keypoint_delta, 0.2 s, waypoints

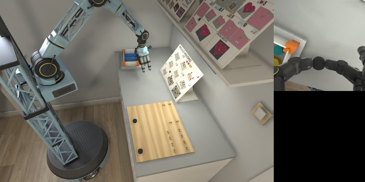R 48 861 1194, 0 100 0, 48 0 -88, 24, tips 0 -26 158, 30 97 176, 0 21 160, -30 95 177. Camera 966, 1 71 70, 100 -1 0

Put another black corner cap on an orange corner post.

R482506553505499488494500515t500505498i500500500m500493497r500501499
